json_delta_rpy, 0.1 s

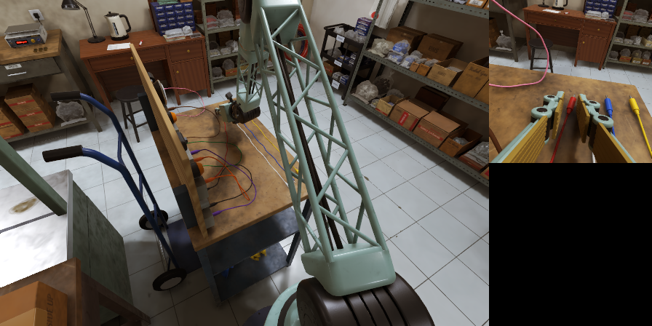R 1062 -202 876, 87 1 -50, 2 -100 0, 24. Camera 51 173 1585, 61 -31 -72, -46 -89 0

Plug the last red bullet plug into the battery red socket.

{"arm": {"position": {"x": 0.0, "y": -0.2, "z": 0.0}, "grip": 0.08}}
